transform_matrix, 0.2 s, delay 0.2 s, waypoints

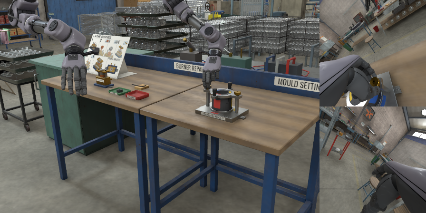R 282 -264 242, 26 -14 -95, 87 -40 30, 96, tips 15 -12 123, 26 105 124, 5 106 125, -16 106 122, -40 102 103. L 243 387 125, 1 1 -100, -49 87 0, 21, tips 16 -28 124, 22 -65 126, 5 -63 124, -12 -43 56, -28 -40 51. Base. Camera 1282 -689 552, -75 57 -33, 61 79 -4
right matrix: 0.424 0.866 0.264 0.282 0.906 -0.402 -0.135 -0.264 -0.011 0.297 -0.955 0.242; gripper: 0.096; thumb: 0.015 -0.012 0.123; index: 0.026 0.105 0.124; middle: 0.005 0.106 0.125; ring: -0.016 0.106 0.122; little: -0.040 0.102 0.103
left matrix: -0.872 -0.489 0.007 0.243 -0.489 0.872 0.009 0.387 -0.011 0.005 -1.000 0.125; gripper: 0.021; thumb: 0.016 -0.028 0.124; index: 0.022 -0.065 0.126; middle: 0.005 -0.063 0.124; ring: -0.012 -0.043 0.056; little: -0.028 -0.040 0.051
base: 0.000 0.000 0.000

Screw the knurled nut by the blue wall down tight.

left matrix: -0.933 0.359 0.000 0.244 0.359 0.933 0.001 0.387 0.000 0.001 -1.000 0.126; gripper: 0.006; thumb: 0.018 -0.050 0.117; index: 0.021 -0.052 0.122; middle: 0.005 -0.057 0.121; ring: -0.012 -0.042 0.056
